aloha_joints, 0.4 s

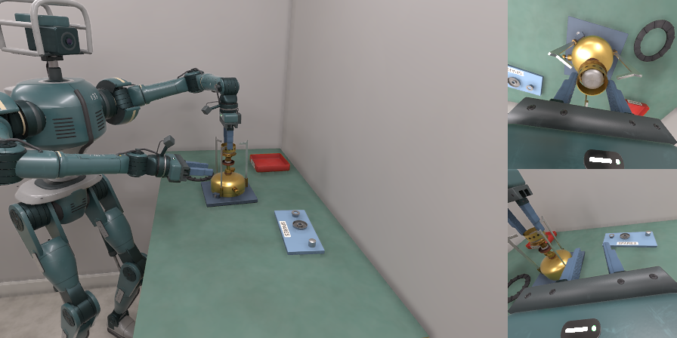R joints 88 25 -103 98 -4 -20 -86, 562 96 195, 59 78 -22, 80 -60 1, 39. L joints 112 52 -105 87 -77 93 -102, 502 313 209, 0 0 -100, -69 72 0, 54. Torso joints 409. Base. Camera 1127 -662 590, -43 82 -38, 88 48 4
[1.948, 0.914, -1.825, 1.525, -1.350, 1.630, -1.785, 0.49, 1.542, 0.431, -1.801, 1.710, -0.064, -0.354, -1.494, 0.36, 0.409, 0.000, 0.000, 0.000]

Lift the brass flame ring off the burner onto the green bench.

[2.043, 0.900, -1.820, 1.573, -1.285, 1.697, -1.720, 0.40, 1.545, 0.431, -1.802, 1.710, -0.061, -0.354, -1.494, 0.36, 0.408, 0.000, 0.000, 0.000]
